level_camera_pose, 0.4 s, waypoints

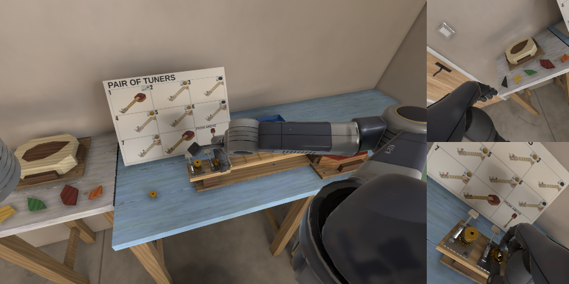R 19 487 420, 0 100 0, -26 0 97, 12, tips 17 28 106, 18 66 107, 6 45 63, -10 43 56, -22 42 51. L -537 305 44, 0 100 0, 53 0 -85, 96, tips 15 12 123, 21 -106 124, 4 -106 125, -13 -107 122, -28 -104 102. Base. Camera 1372, 0 68 73, 100 0 0
R505622355500600500474500597012t500500500i500500500m500500500r500500500l500500500 L366576261500600500553500415096t500500500i500500500m500500500r500500500l500500500 B500500500

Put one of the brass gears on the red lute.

R505622355500600500474500597000t500507498i501493498m500500501r500499500l501499500
